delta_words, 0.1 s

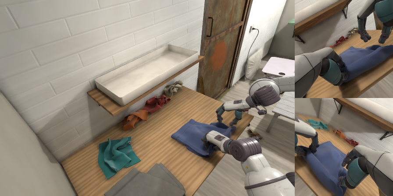R 382 740 670, -14 99 -2, -84 -11 54, 40, tips 21 28 153, 30 88 154, 5 88 154. L 265 782 530, -3 98 20, 56 18 -81, 2, tips 23 -50 151, 30 -74 154, 6 -72 153. Base. Camera 844, -7 61 79, 99 11 0

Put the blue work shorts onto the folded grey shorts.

R left 28 away 6 ccw 6 tipright 1 open 1t500499500i500500500m500501500 L right 0 tipaway 0 close 2t503475489i499520492m500509496
